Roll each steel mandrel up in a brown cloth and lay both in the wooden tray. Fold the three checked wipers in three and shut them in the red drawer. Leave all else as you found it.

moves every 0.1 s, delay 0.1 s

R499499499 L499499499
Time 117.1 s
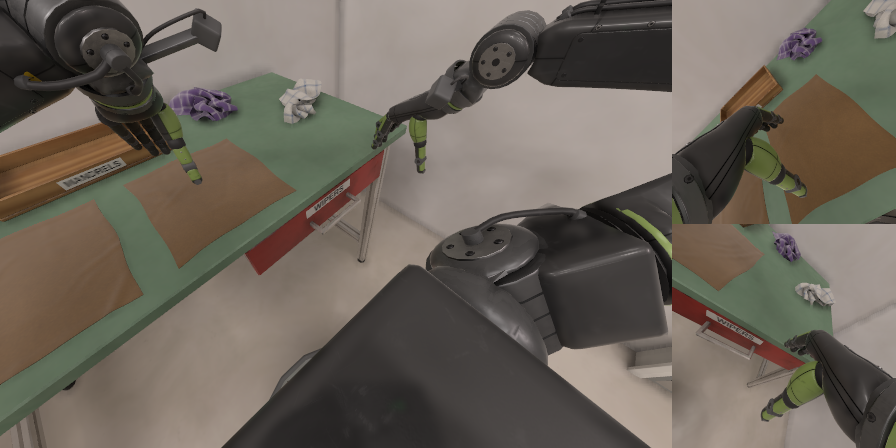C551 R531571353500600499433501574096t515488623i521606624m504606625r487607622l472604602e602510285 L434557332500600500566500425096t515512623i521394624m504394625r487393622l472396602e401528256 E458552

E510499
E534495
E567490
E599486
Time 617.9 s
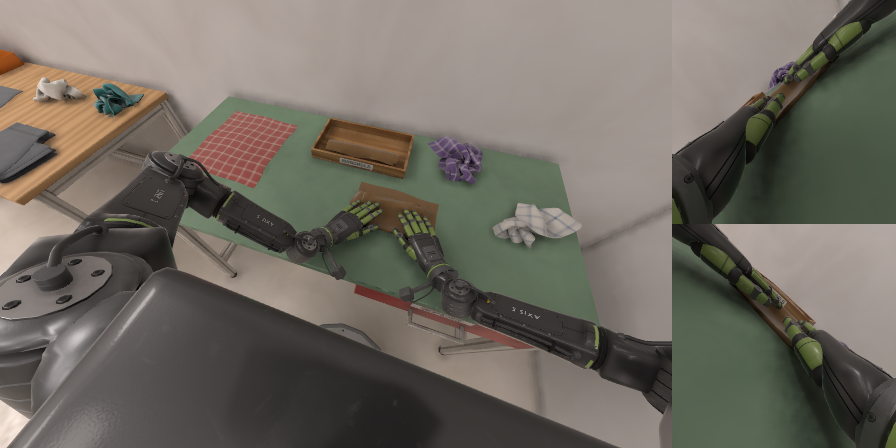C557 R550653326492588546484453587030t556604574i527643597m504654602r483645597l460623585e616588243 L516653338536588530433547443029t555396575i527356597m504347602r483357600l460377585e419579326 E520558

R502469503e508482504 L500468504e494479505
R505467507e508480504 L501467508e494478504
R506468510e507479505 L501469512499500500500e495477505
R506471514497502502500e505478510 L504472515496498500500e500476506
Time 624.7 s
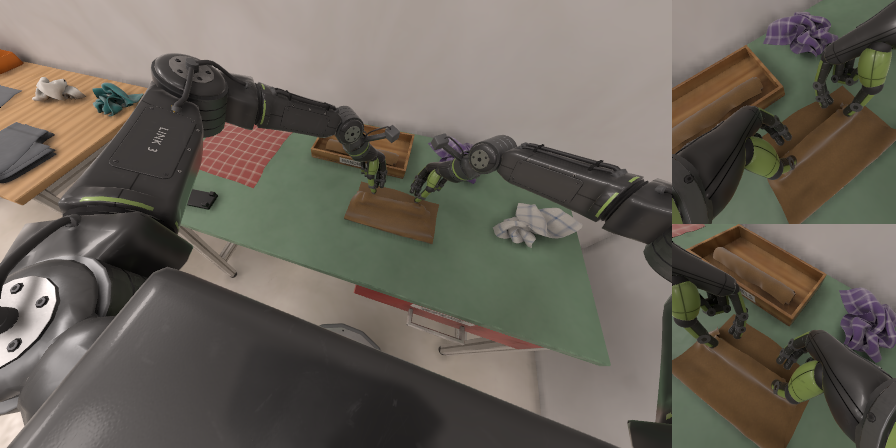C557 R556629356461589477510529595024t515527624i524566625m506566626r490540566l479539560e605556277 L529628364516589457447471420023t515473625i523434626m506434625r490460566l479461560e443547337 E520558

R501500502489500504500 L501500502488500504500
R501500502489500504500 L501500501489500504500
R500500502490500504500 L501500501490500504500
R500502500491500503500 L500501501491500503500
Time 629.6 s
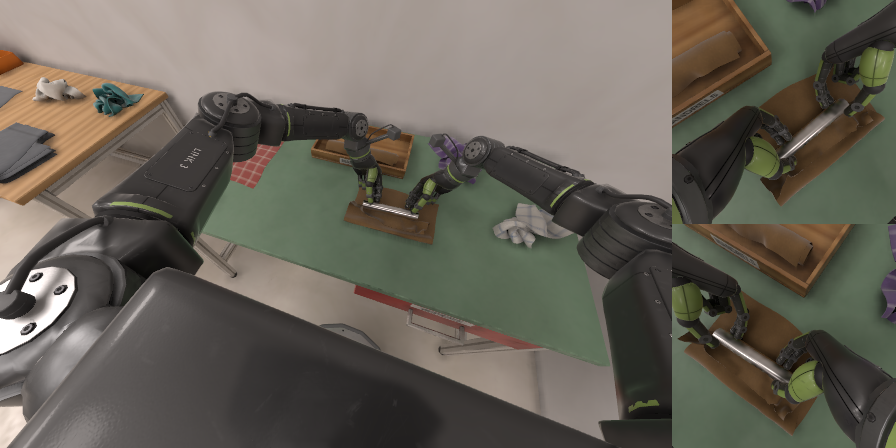C557 R554637350451570449504561579025t515527625i524566625m506566625r490540566l479539560e595565283 L527635358506570429452439436024t515473625i523434626m506433626r490460566l479461560e453559336 E520558

hold
Lm500501499
hold
hold
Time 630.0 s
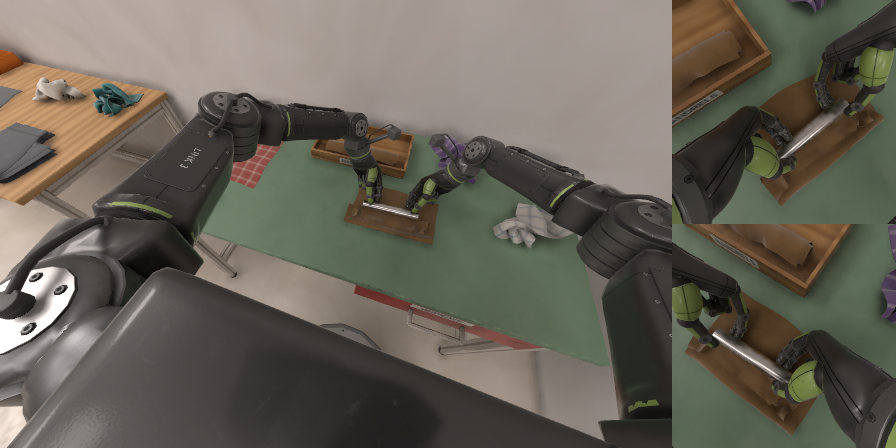C557 R554637350451570449504561579025t515527625i524566625m506566625r490540566l479539560e595565283 L527635358505570429452439436024t515473625i523434626m506433625r490460566l479461560e453559336 E520558

hold
R500496501 L500496501
R501493503501500499500 L501492503501500499500
R500490502502500499500 L501489502503500499500
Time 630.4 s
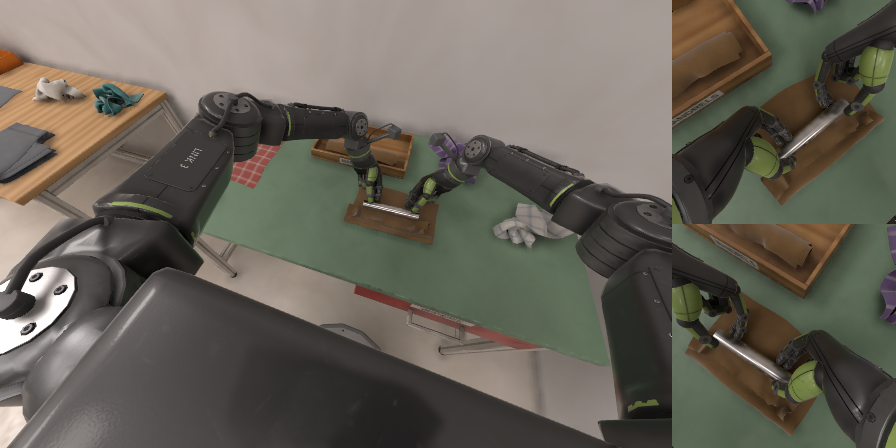C557 R554636350451570449504561579025t515527625i524566625m506566625r490540566l479539560e595565283 L528635358506570429452439436024t515473625i523434626m506434625r490460566l479461560e453559336 E520558

R500489499504500499500 L499488499504500499500m500500501
R499487496505500498500 L498487496505500498500
R498485493506500498500 L498485494506500498500
R497486491507500498500 L497485492507500498500
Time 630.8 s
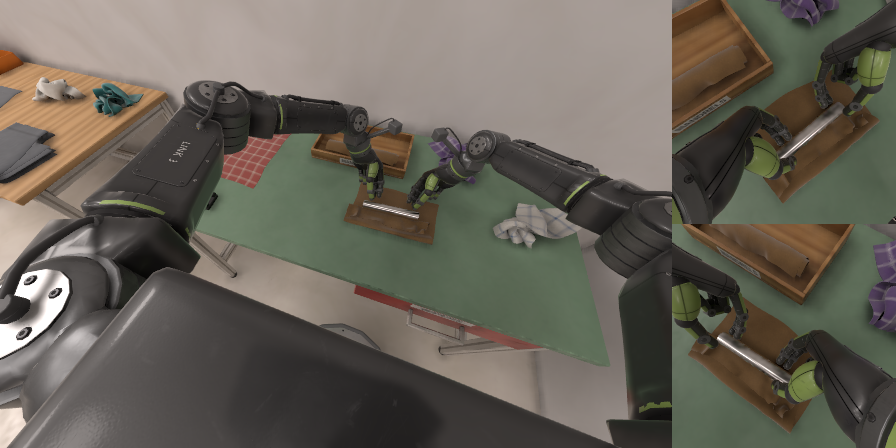C557 R554631350453574453505556583025t515527625i524566625m506566625r490540566l479539560e598562282 L527630358507575434451445433024t515473625i523434626m506434626r490460566l479461560e449556336 E520558

R497488490507500497500 L497488491507500498500
R496493489506500497500 L496494489506500498500e488488500
R496497488506500498500 L496498488506500497500
R495501486506500498500 L496500488506500497500
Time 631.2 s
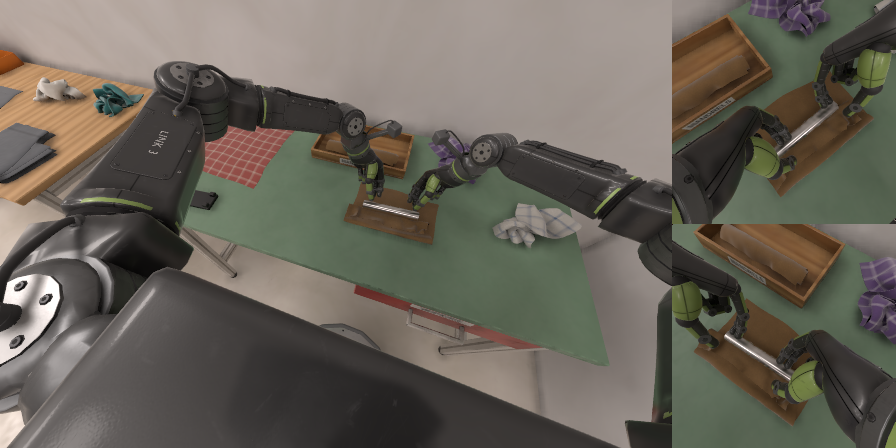C557 R553628347455580460507548588025t515527625i524566625m506566625r490540566l479539560e604557277 L526627356509580441450452428024t515473625i523434626m506434626r490460566l479461560e443549337 E520558

R494502484506500498500 L495502486506500498500
R494502483506500498500 L495502485506500498500
R495503483506500498500e508495492 L495503484506500498500
R494504484506500498500e506495494 L495504485506500498500
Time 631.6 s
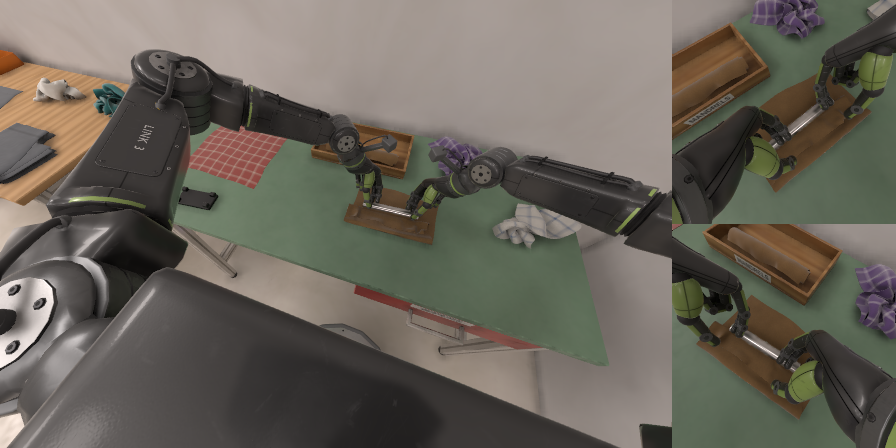C557 R551630341458585469508538592025t515527625i524566625m506566625r490540566l479539560e610555272 L524628350513585449448462424024t515473625i523434626m506434626r490460566l479461560e438546336 E520558

R494505485506500498500 L495505486506500498500
R496506487505500498500 L496505488505500498500
R497507489504500499500 L497506489504500498500e497505500
R497509492503500499500 L497509491503500499500
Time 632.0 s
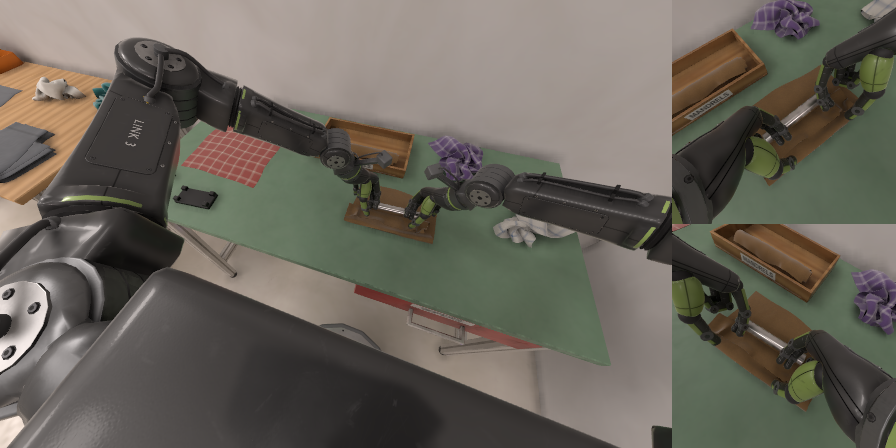C557 R549632335461589476509530595025t515527625i524566625m506566625r490540566l479539560e613553269 L523630345515589456447470421024t515473625i523434626m506434626r490460566l479461560e435543336 E520558

R497511493502500499500 L497511493502500499500
R498511495 L498511495
R499509497501500500500 L499509497501500500500
R500508499 L500508498
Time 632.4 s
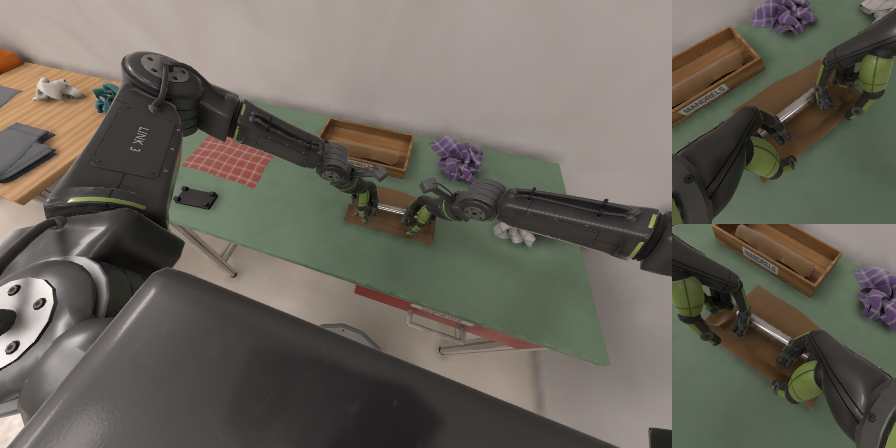C557 R548637333461590478510527596025t515527625i524566625m506566625r490540566l479539560e613556268 L522635343517590459446473420024t515473625i523434626m506434626r490460566l479461560e434546336 E520558

R500507499 L500508499
R499504499
Lm500498500
Rm500500501
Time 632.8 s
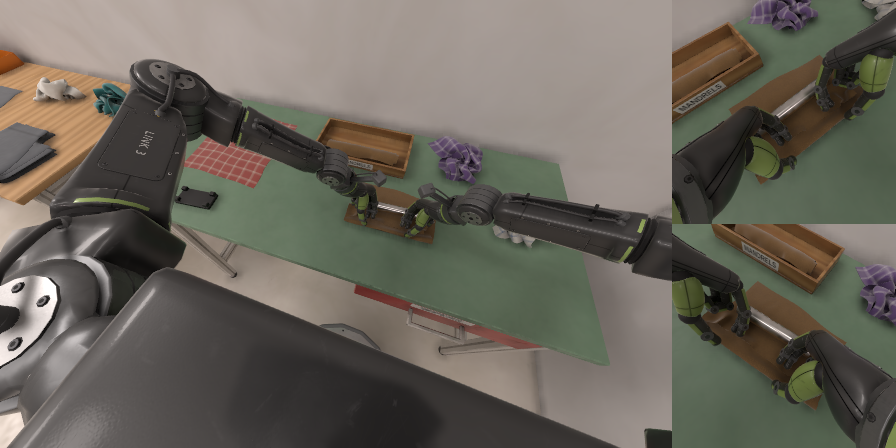C557 R548640333461590479509527596025t515527625i524566625m506566625r490540566l479539560e613558268 L522638343517590459446474420023t515473625i523434626m506435625r490460566l479461560e435549336 E520558

hold
R500499499
hold
Rm500501500
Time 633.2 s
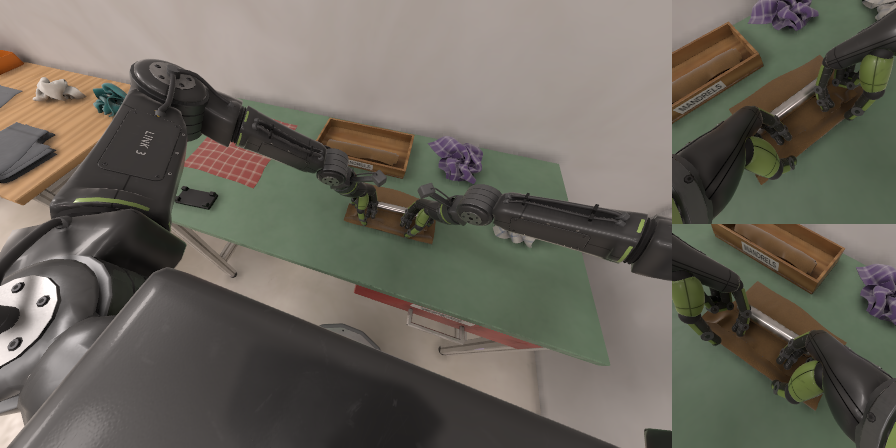C557 R548640333461590479509527596024t515527625i524566625m506566625r490540566l479539560e613558268 L522638343517590459447473420024t515473625i523434626m506433625r490460566l479461560e435549336 E520558

L500500499
hold
hold
hold
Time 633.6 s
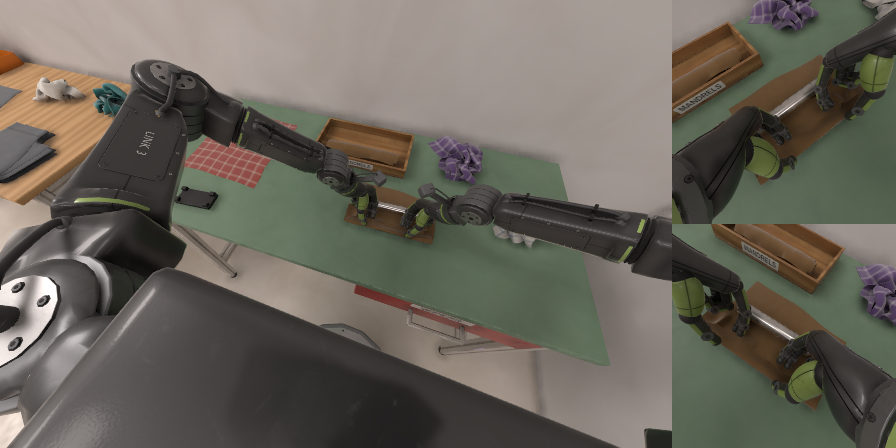C557 R548640333461590479510527596024t515527625i524566625m506566625r490540566l479539560e613558268 L522638343517590459447473420024t515473625i523434626m506433625r490460566l479461560e435549336 E520558

R499499497 L499499497
R498499494 L498499494
R497499492 L497499492
R496499491m501501500 L497499491
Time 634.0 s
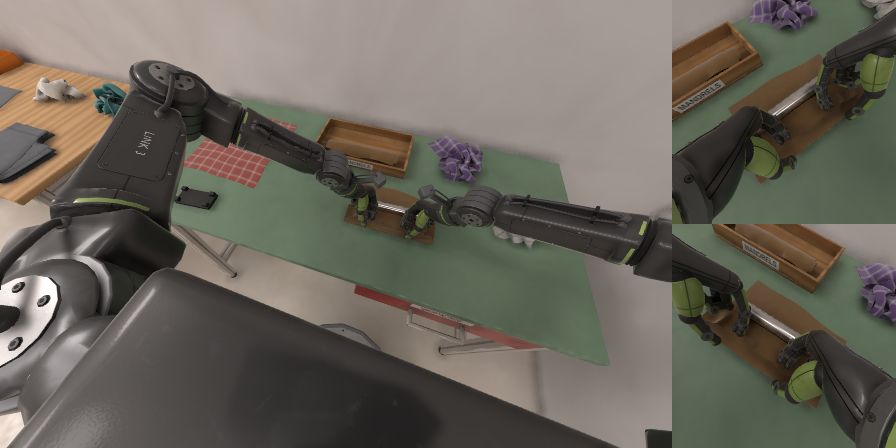C557 R548640332461590479510527596025t515527625i524566625m506566625r490540566l479539560e613558268 L522638342517590459447473420024t515473625i523434626m506433625r490460566l479461560e434549336 E520558

R496500491 L497499491
R496500490 L496499491
R497499490 L496499490
R496499490m499500500e501498499 L496500489
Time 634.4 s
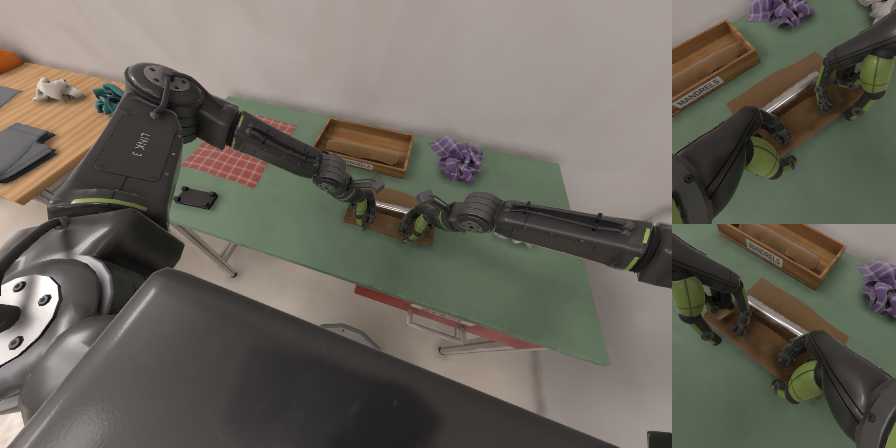C557 R547640329461590479510527596025t515527625i524566625m507567625r490540566l479539560e614558266 L520638339517590459447473420024t515473625i523434626m506433625r490460566l479461560e432549335 E520558

R496500490m499499500 L497500489
R496500489 L497499490e499499500
R497500489 L496499489
R496500489 L496499489
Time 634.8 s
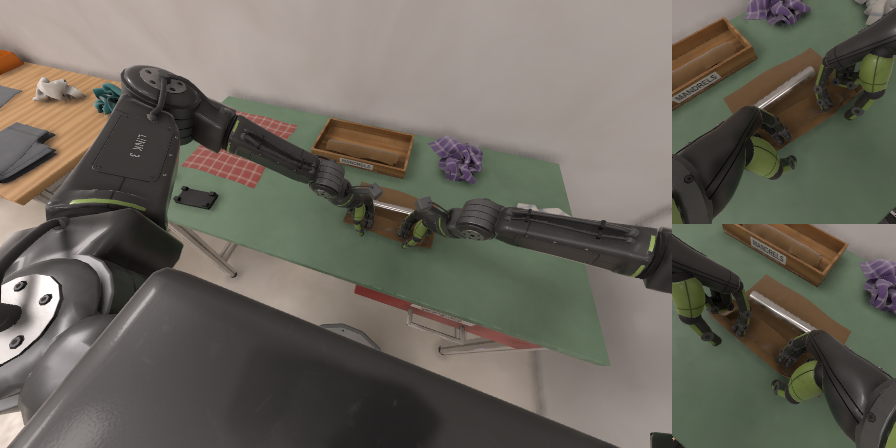C557 R545640324461590479510527596025t515527625i524566625m506567625r490540566l479539560e615558265 L519638334517590459447474420024t515473625i523434626m506433625r490460566l479461560e431550335 E520558

R496500489 L496499489
R496500489 L497499489
R496500489 L497500490
R496500490 L497499491
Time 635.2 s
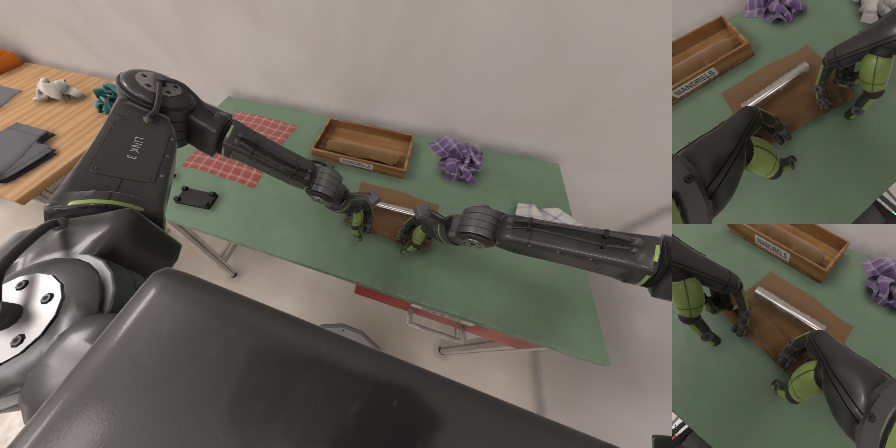C557 R544640320461590479510527596025t515527625i524566625m506566625r490540566l479539560e616559263 L517638330517590459447474420024t515473625i523434626m506433625r490460566l479461560e429551335 E520558

R497500491 L497499491
R497500491 L497500491
R497499492 L497500492
R497499494 L497499493
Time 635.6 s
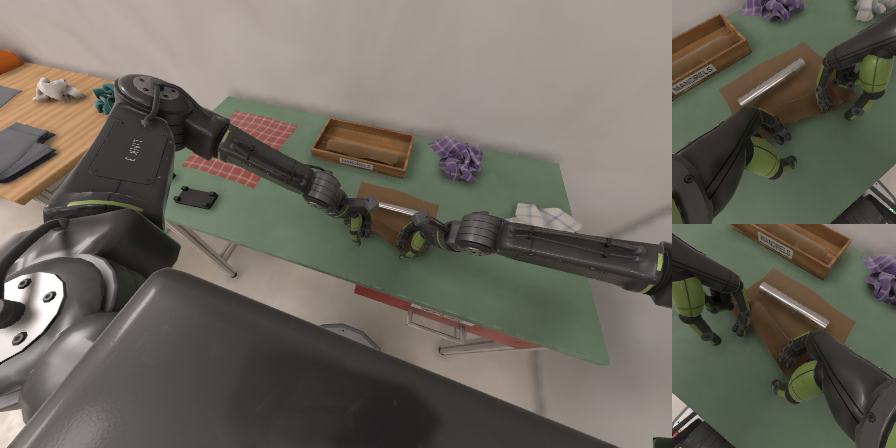C557 R542640317461590479510527596025t515527625i524566625m506566625r490540566l479539560e617560262 L516639326517590459447473420024t515473625i523434626m506433625r490460566l479461560e427552334 E520558

R498500496
hold
R500499499
hold
Rm500500501 L500498499
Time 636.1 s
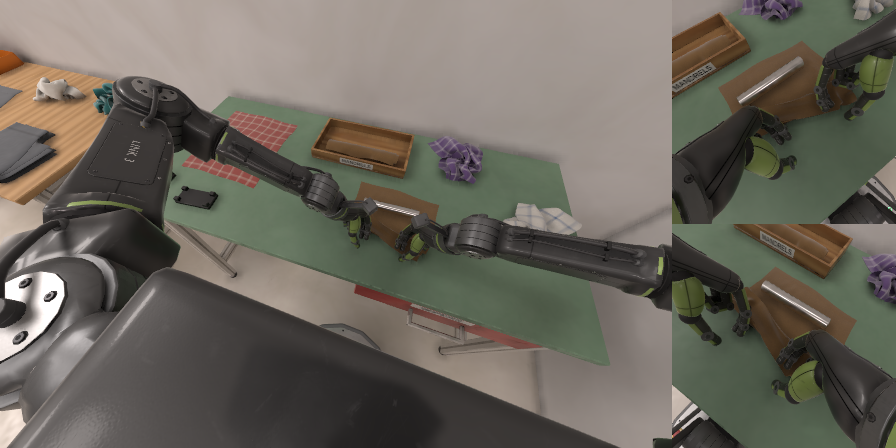C557 R542640315461590479510527596024t515527625i524566625m506566625r490540566l479539560e617561261 L516639325517590459447473420024t515473625i523434626m506433625r490460566l479461560e426553334 E520558

L500494499
L500490499
L500490501
Rm500501500 L500493502e502492501
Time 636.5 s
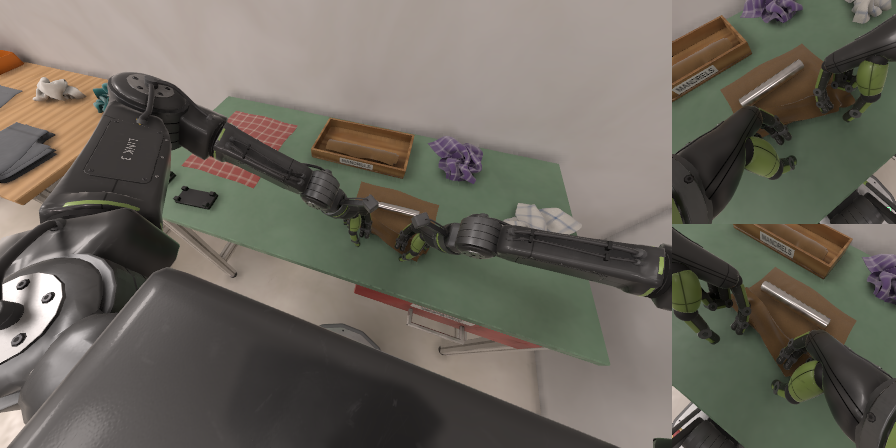C557 R542640316461590479510527596024t515527625i524566625m506566626r490540566l479539560e617561261 L516636325517590459447473420024t515473625i523434626m506433625r490460566l479461560e426552334 E520558

L502495506e504492501
L504496511e505495502
Rm501501500e500499501 L505497515e507494502
L506498515e508495502
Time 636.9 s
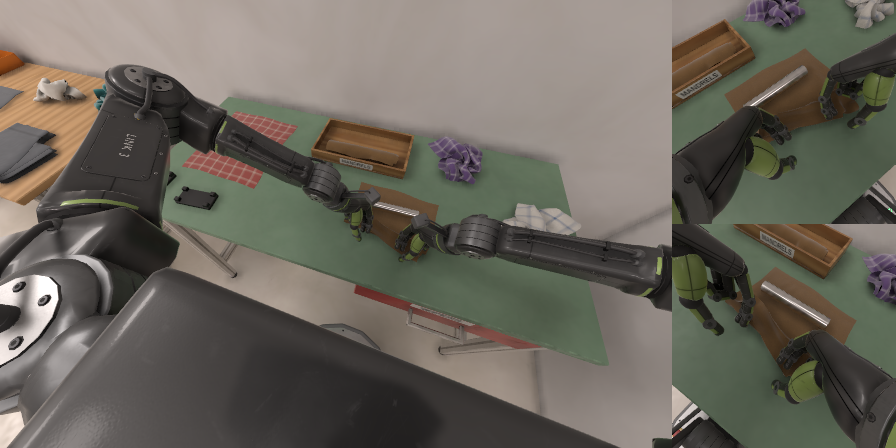C557 R542640316461590479510527596024t515527625i524566625m506566625r490540566l479539560e617561261 L517635329517590459447473420024t515473625i523434626m506433625r490460566l479461560e427549334 E520558

L505499513e509495502
Rm500502501 L504499511e507497502
L502504508
Rm499500500 L501510504
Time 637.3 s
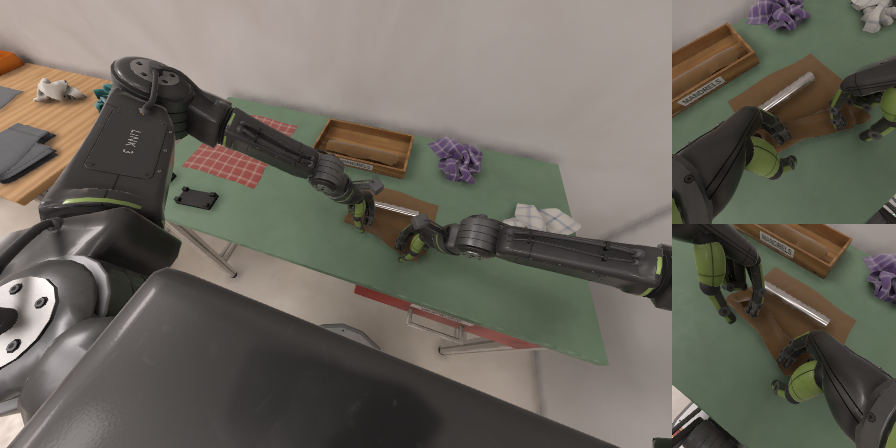C557 R542641316461590479509527596025t515527625i524566625m507567626r490540566l479539560e617561262 L519636335516590459447473420024t515473625i523434626m506433625r490460566l479461560e430548335 E520558

L500512500
L500508499
L500504499
hold
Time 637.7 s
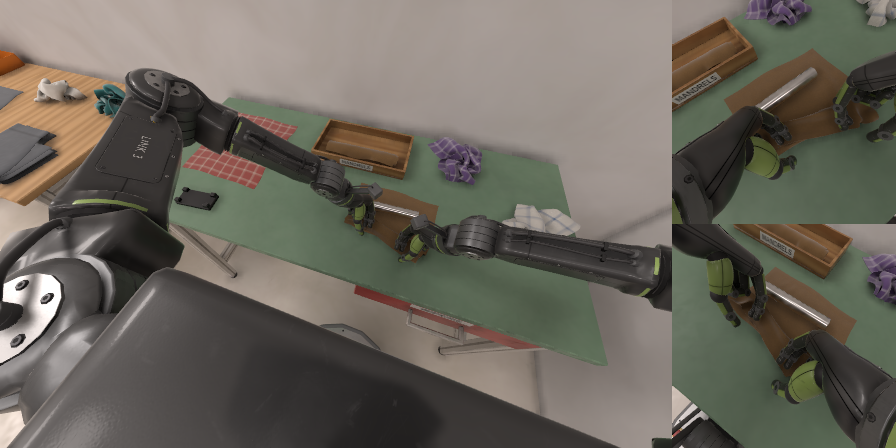C557 R542641315461590479509527596025t515527625i524566625m506566625r490540566l479539560e617561261 L519640336517590459446473420024t515473625i523434626m506434625r490460566l479461560e431551335 E520558

hold
R500497499 L500499499
L501500500
hold
hold
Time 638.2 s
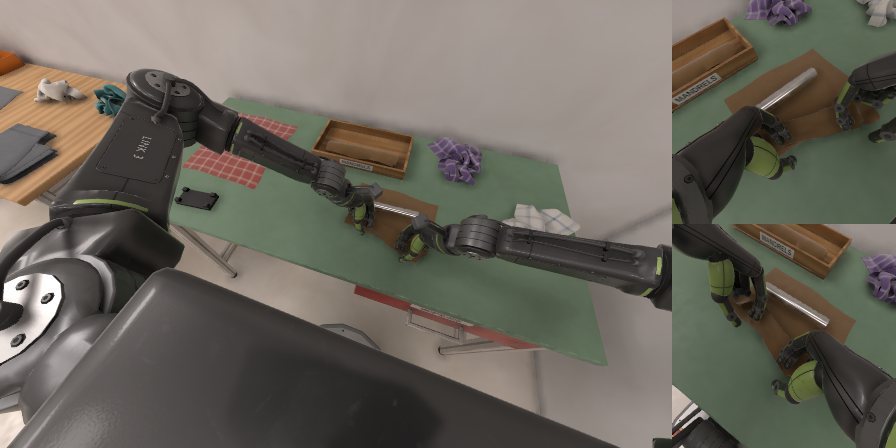C557 R542641315461590479510527596025t515527625i524566625m506566625r490540566l479539560e617561261 L520640336517590459447473420024t515473625i523434626m506434625r490460566l479461560e432551335 E520558

hold
L499500496
L498500493m501497502
L497500491
L496500490
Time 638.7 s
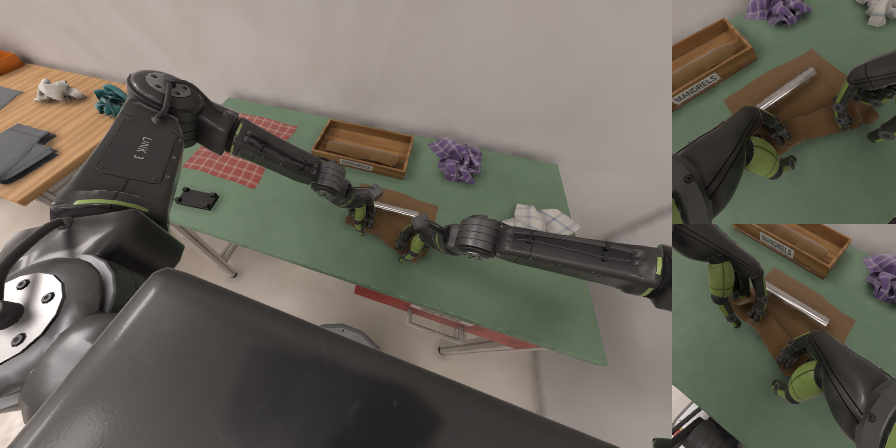C557 R542641315461590479510527596025t515527625i524566625m506566625r490540566l479539560e617561261 L520640336517590459446474420023t515473625i523434626m506435625r490460566l479461560e431552335 E520558

L496500489m500498501
L496501488
L495501488
L495501488m499500500
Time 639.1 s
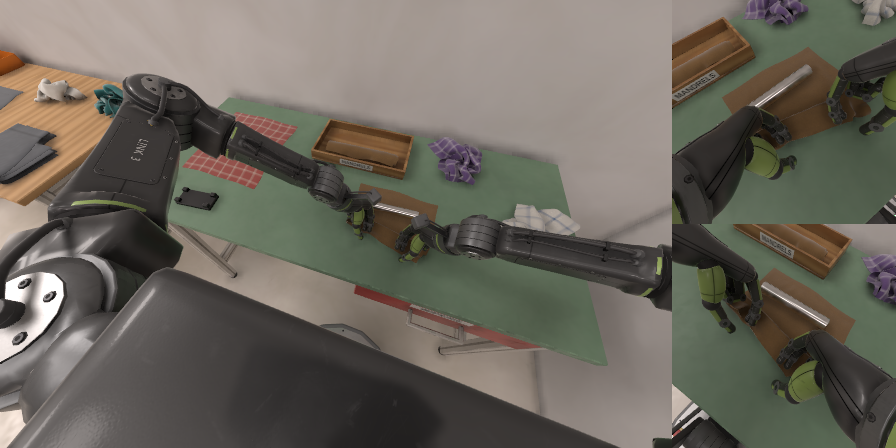C557 R542641315461590479509527596025t515527625i524566625m506566625r490540566l479539560e617561261 L518640332517590460447474420025t515473625i523434626m507432626r490460566l479461560e429553335 E520558

L496501488m499501500
L496501490
L497500491
L498500492
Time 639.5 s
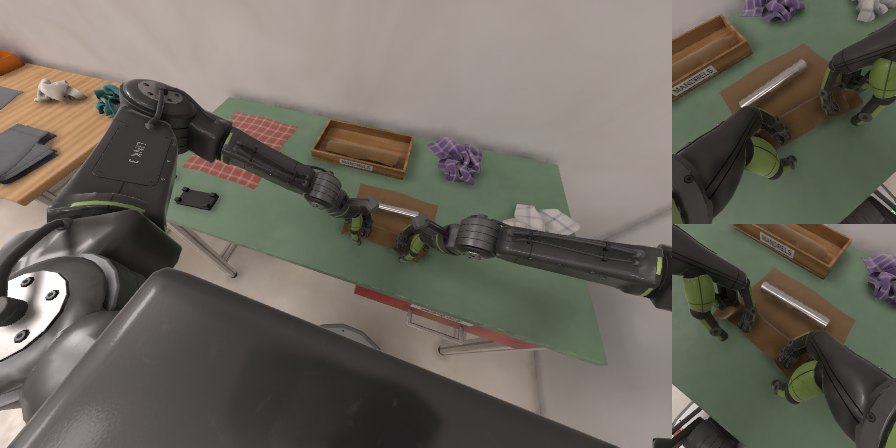C557 R542641315461590479509527596025t515527625i524566625m506566625r490540566l479539560e617561261 L517640328517590460447474420024t515473625i523434626m506433626r490460566l479461560e427554334 E520558

L498500495
hold
Lm500499500
hold
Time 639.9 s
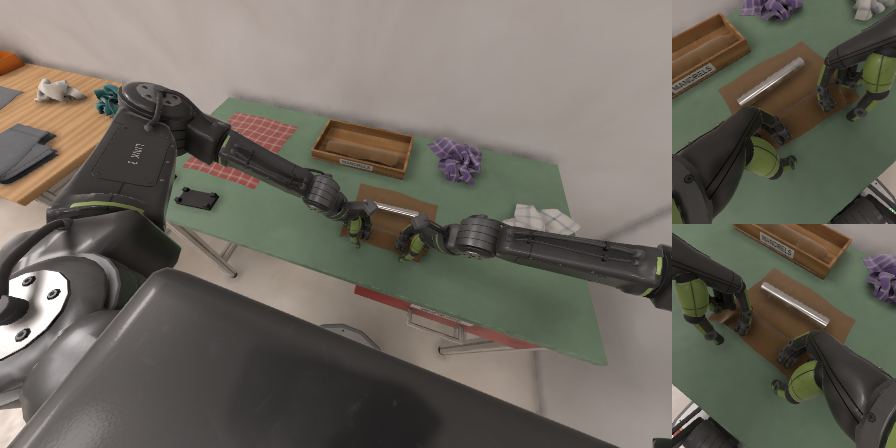C557 R542641315461590479510527596025t515527625i524566625m506566625r490540566l479539560e617561261 L516640326517590459446474420024t515473625i523434626m506434625r490460566l479461560e427555334 E520558

R499499499 L500499498
R498499496 L499499496
R497499493 L498499493
R497499491 L497499491
R497499490 L496499490e499499500
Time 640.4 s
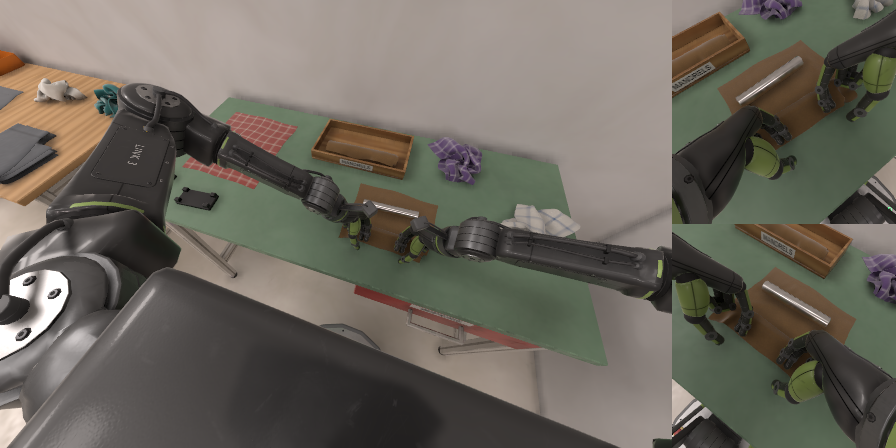C557 R541640314461590479509527596025t515527625i524566625m506566625r490540566l479539560e617561261 L516640324517590459447473420024t515473625i523434626m506433625r490460566l479461560e426555334 E520558

R496499490 L496499489
R496499489 L496499488
R496499489 L496499488
R496500488 L496499488
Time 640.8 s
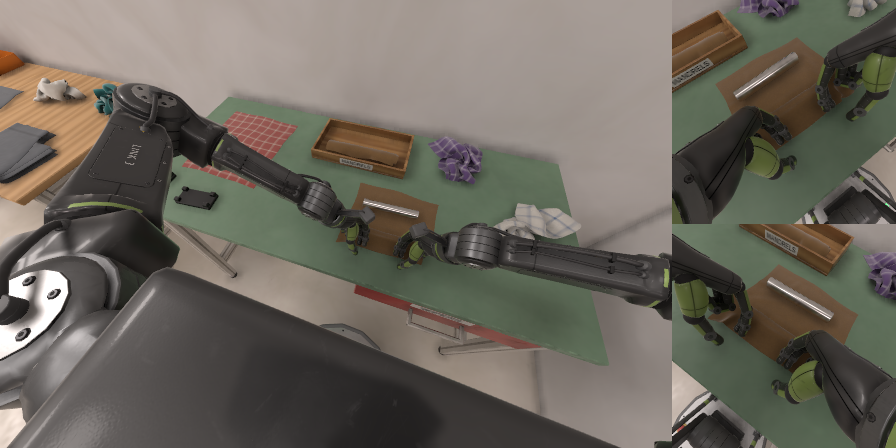C557 R540640310461590479510527596025t515527625i524566625m506566625r490540566l479539560e618562259 L514639320517590459447474420024t515473625i523434626m506433625r490460566l479461560e425555334 E520558

R496499488 L496499488m500501500
R495499488 L496499488
R495499487e499500499 L496499487
R496499488 L496499488
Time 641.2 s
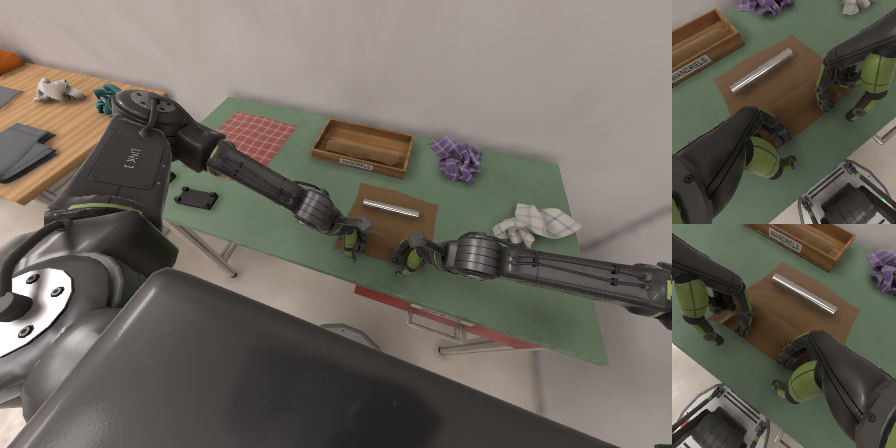C557 R538640305461590479510527596025t515527625i524566625m506566625r490540566l479539560e619564258 L512639315517590459447474420024t515473625i523434626m506434625r490460566l479461560e423557333 E520558

R496499489 L496499488
R496500489 L496500489
R496499489 L496499489
R497499490 L496499490
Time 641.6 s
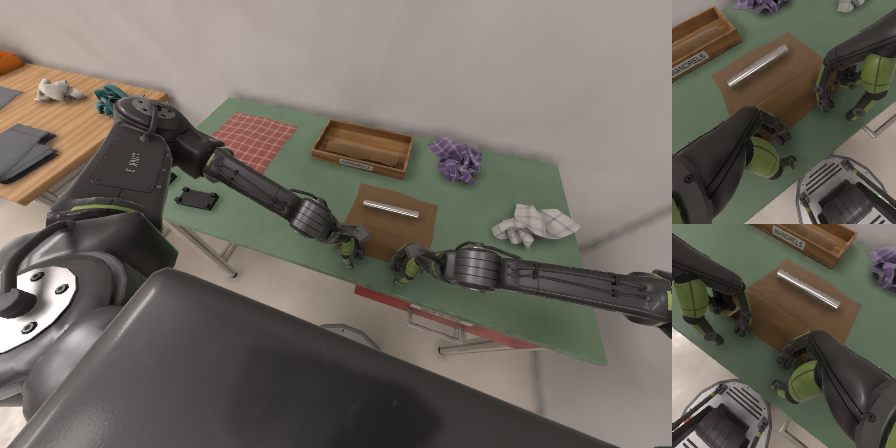C557 R537640301461590479509527596025t515527625i524566625m506566625r490540566l479539560e619565257 L511640311517590459447474420024t515473625i523434626m506434625r490460566l479461560e422559332 E520558

R497499491 L497499491
R497500492500500499500 L497499492
R498500495
hold
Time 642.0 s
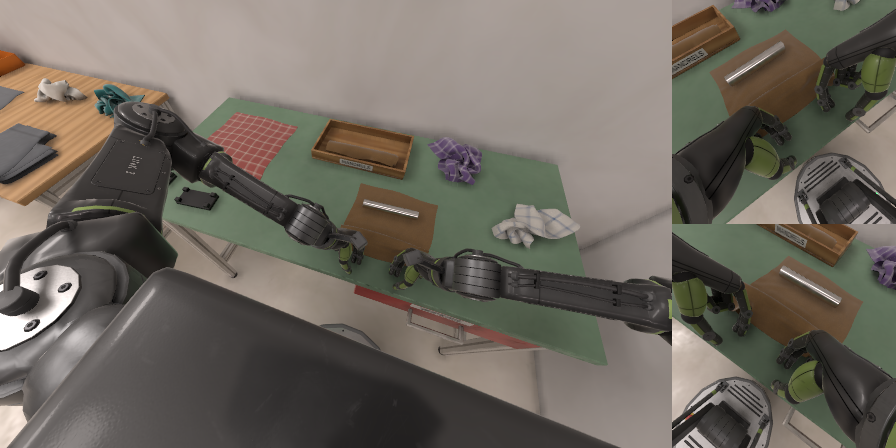C557 R536640297462590479510527596025t515527625i524566625m506566625r490540566l479539560e620566256 L509640307517590459447474420024t515473625i523434626m506434625r490460566l479461560e421561332 E520558

hold
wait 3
R500501500 L500501498
R500502500 L500502498
hold
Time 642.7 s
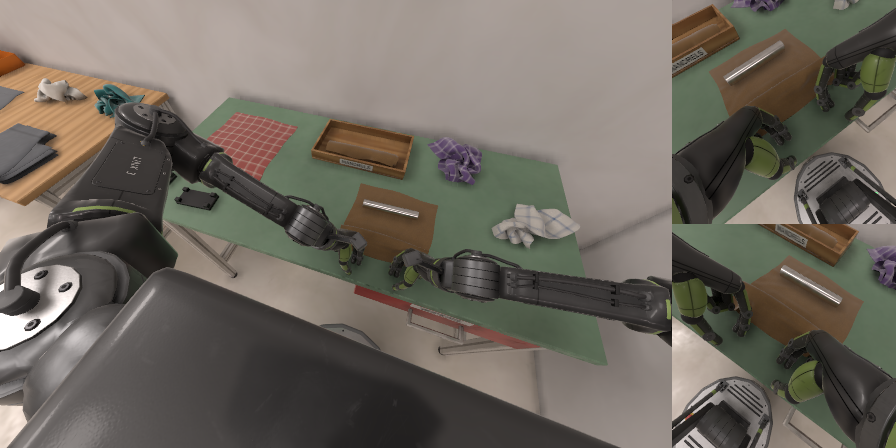C557 R535641297462590479510527596025t515527625i524566625m506566625r490540566l479539560e619567256 L509640307517590459446473420024t515473625i523434626m506434625r490460566l479461560e421561332 E520558

Lm500499500
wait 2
R500495499 L499495500m500498501
R500491500 L500490500
R500491502 L501489501e501490502
R501493504 L501492503m500501500e502490502
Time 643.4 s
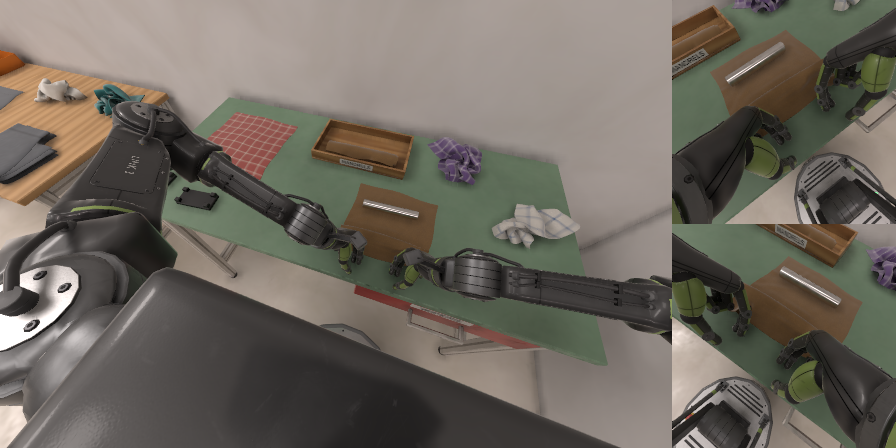C557 R536640297462590479510527596025t515527625i524566625m506566625r490540566l479539560e620566256 L509639307517590459447473420024t515473625i523434626m506433625r490460566l479461560e421560332 E520558

R503495507 L502495506
R504496510 L503496510
R504497513 L505498513
R504498514e498492506 L505498514
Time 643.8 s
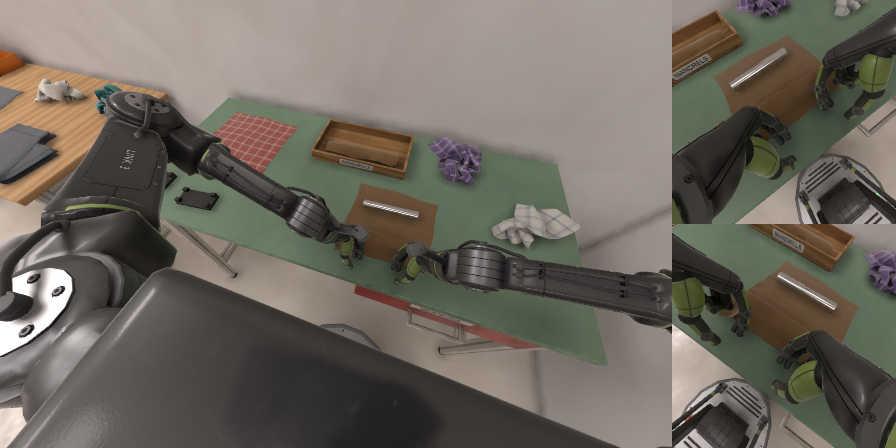C557 R537638300462590479510527596025t515527625i524566625m506566625r490540566l479539560e620564256 L510637309517590459447474420024t515473625i523434626m506434626r490460566l479461560e421557332 E520558

R504499513 L504498513
R504500510 L504500511
R503504507 L503505507
R501508504 L501508503
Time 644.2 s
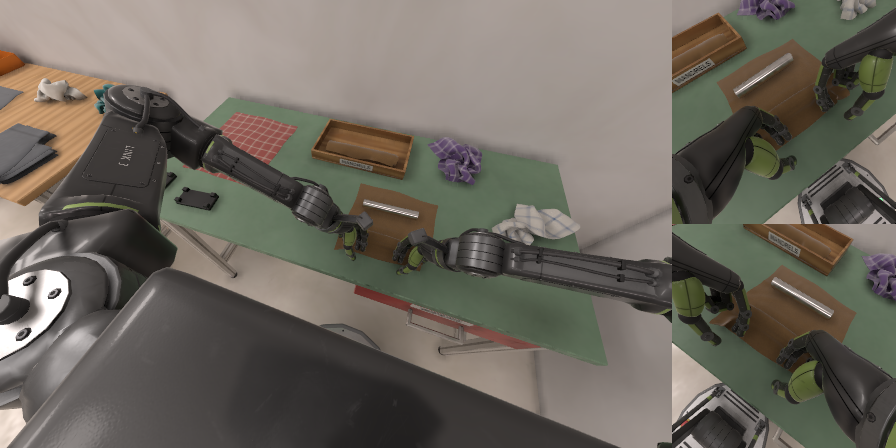C557 R539637306462590479510527596025t515527625i524566625m506566625r490540566l479539560e619561258 L512636316516590459447473420024t515473625i523434626m506434626r490460566l479461560e423555333 E520558

R501509501 L500509501
R500507499 L500508500
R500504499 L500505499
hold
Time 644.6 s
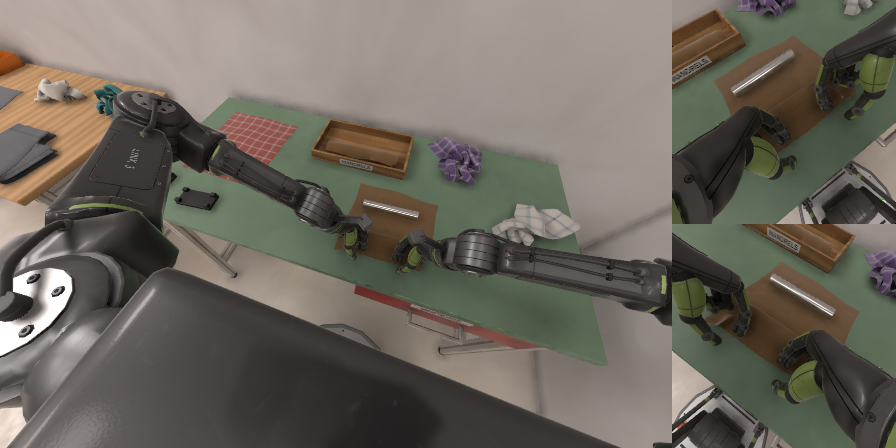C557 R539641307462590479510527596024t515527625i524566625m506566625r490540566l479539560e618563259 L513640317517590459446473420024t515473625i523434626m506434625r490460566l479461560e423558333 E520558

Lm500498501
hold
Rm500502501 Lm500497501
R499502497 L499501497
R498503496m500503502 L498502494m500496501
R497503494 L498502493
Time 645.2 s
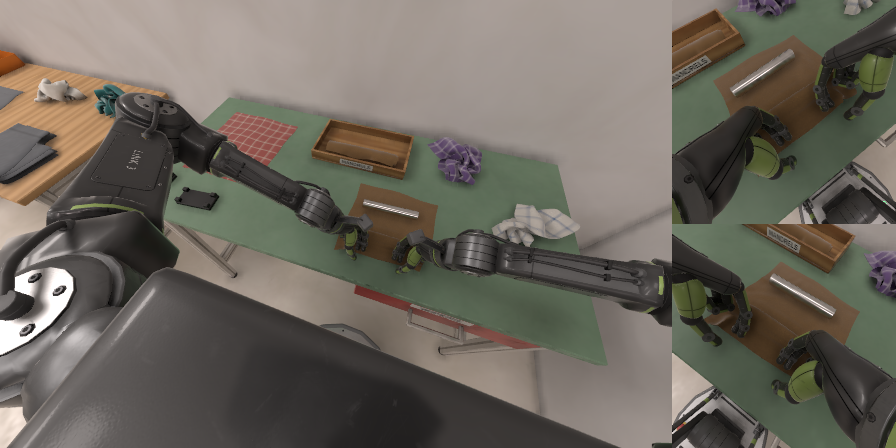C557 R539641308462590479510526596024t515527625i524566625m506565624r490540566l479539560e618564259 L513641317517590460446474420023t515473625i523434626m506435624r490460566l479461560e424558333 E520558

R497502492m500504502 L497502492m500496502
R497502491m501505502 L497501491e501501500
R496503490m501506503 L497501491m500496503e501501500
R496503490 L497502491m500495503e500502500
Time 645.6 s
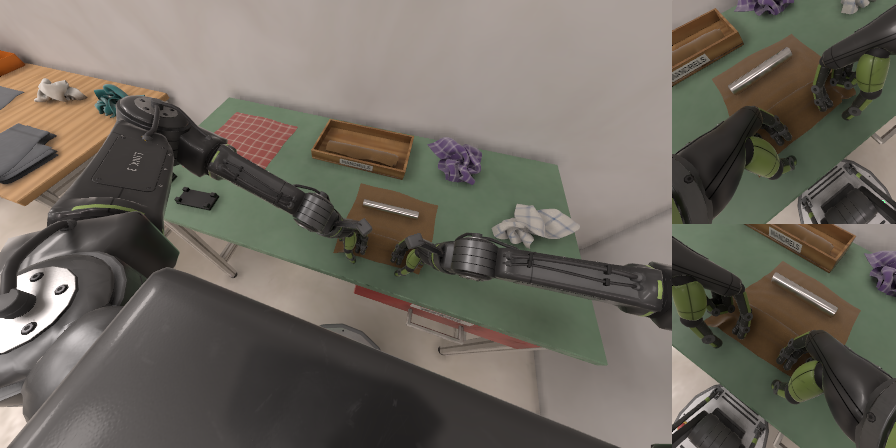C557 R538641306462590480510526596024t515527625i524566625m506564624r490540566l479539560e618565258 L512641315517590460446474420023t515473625i523434626m506435624r490460566l479461560e423559333 E520558

R497503490m500506503 L496502490
R497503489 L495502489
R496503488m499506503 L495502489
R496503489m499506503 L496503489
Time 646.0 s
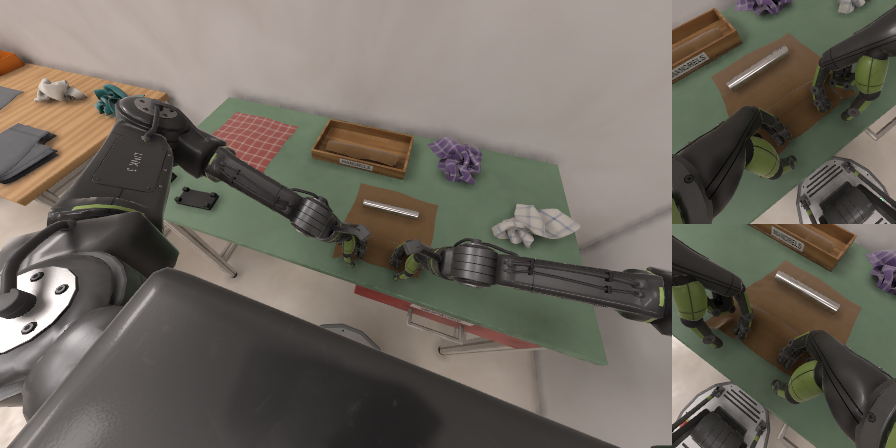C557 R537641303462590480510526596024t515527625i524566625m507565625r490540566l479539560e619566258 L511640312517590460446474420024t515473625i523434626m506434625r490460566l479461560e423559333 E520558

R497503489m499507503 L496503490
R497504489 L496503490
R498504489 L496503491m500495502
R498504489 L496503492
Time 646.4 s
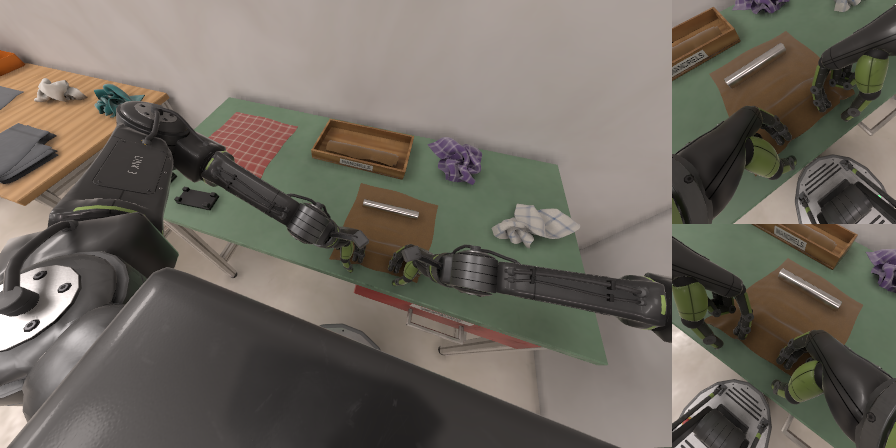C557 R536641300462590480510525596025t515527625i524566625m506566625r490540566l479539560e619567257 L510640308517590460446475420024t515473625i523434626m506434625r490460566l479461560e422561332 E520558

R498504490e500501499 L496503492
L496503493
hold
Lm500498502
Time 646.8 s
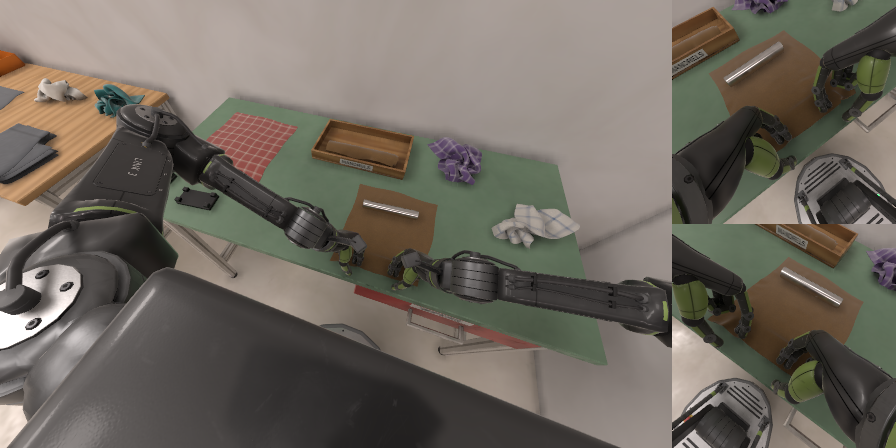C557 R535641297462590480510525596025t515527625i524566625m506567625r490540566l479539560e619567256 L510640307517590460446475420025t515473625i523434626m507432625r490460566l479461560e421562332 E520558

hold
R500503496t500494500i500506501m500513502 L498502497t500505500i500494500m499493502
R500495496m500514502 L497494496t500506500i500493500m499490502
R501487496i500505500m500514502 L496486496m499490501
R501484499501500500500m500509501 L497484499500500500500
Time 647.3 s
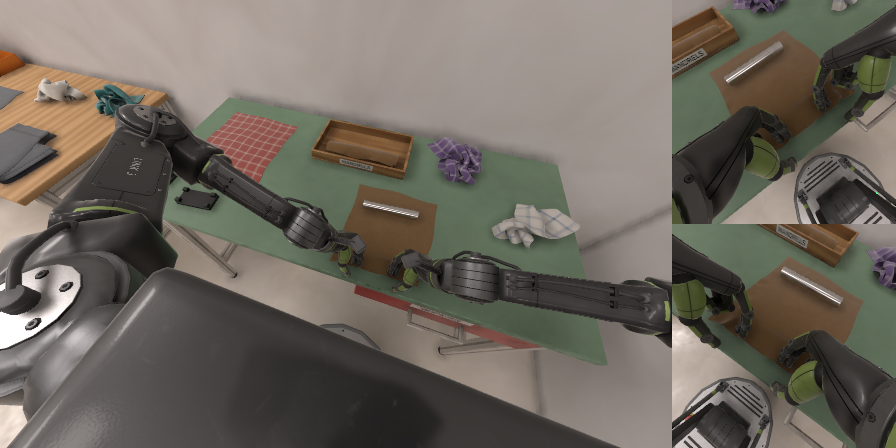C557 R535640296462590479510526596035t515523625i524571626m506573626r490540566l479539560e619567256 L509639306517590460446474420033t515477625i523429626m506427627r490460566l479461560e420561332 E520558

R500485501502500500500m500497499 L498486501502500499500m500502499
R501488505503500499500m500493498 L500488505503500499500m501504499e499492500
R504490510504500498500m500493499e500492503 L503490510504500499500m501504499e501491501
R506492517505500498500e500491503 L506492517505500498500e502492501
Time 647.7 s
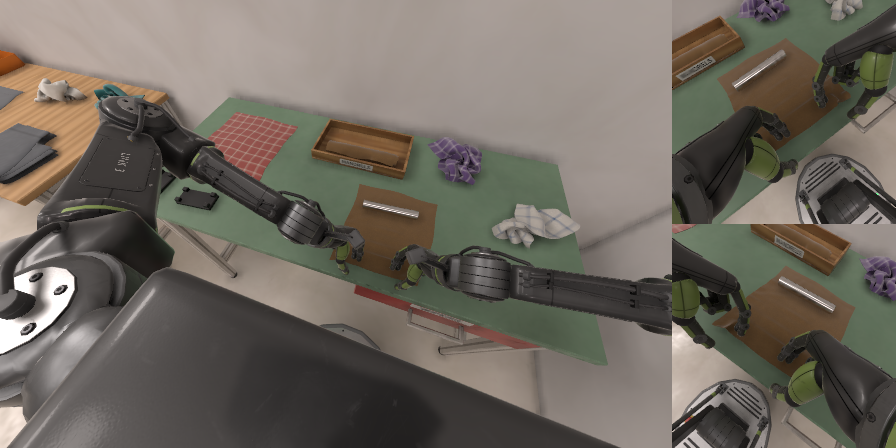C557 R536634298463591482510523597039t515521625i524573625m506577626r490540566l479539560e621564255 L508633307518591462446476419038t515479625i523427626m506425626r490460566l479461560e419557331 E520558

R508492523505500499500m500498500 L508493523506500498500
R510494528505500498500 L510494528505500498500
R512494532506500498500 L512494532505500498500
R512495535506500498500 L513495535506500498500e508493503
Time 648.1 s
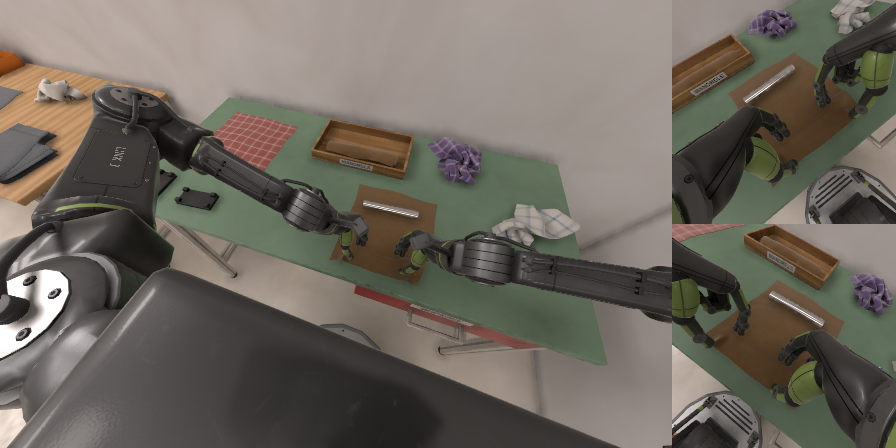C557 R539632308465593488511516598037t515521625i524573625m506573626r490540566l479539560e620561256 L512631317520593469446484418037t515479625i523427626m507427626r490460566l479461560e419555332 E520558

R513495536506500498500 L514495536506500498500e510492504
R513496535506500498500e496494509 L513497534506500498500e509496503
R512497533506500498500e495495509 L512497532506500498500e508499503
R510498529506500498500 L510498529506500498500e509499503
